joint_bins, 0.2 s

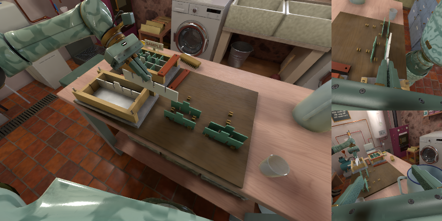R joints 17 51 46 90 -100 117 -90, 422 -484 275, 58 80 -13, 81 -59 0, 110. L joints 88 52 -74 95 -78 93 -97, 472 151 181, -24 -73 -64, -95 32 0, 2. Torso joints 295. Base. Camera 155 16 461, 58 13 -81, 22 -97 0

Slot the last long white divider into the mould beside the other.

128 128 128 128 128 128 128 255 125 149 129 126 129 138 111 1 128 128 128 128
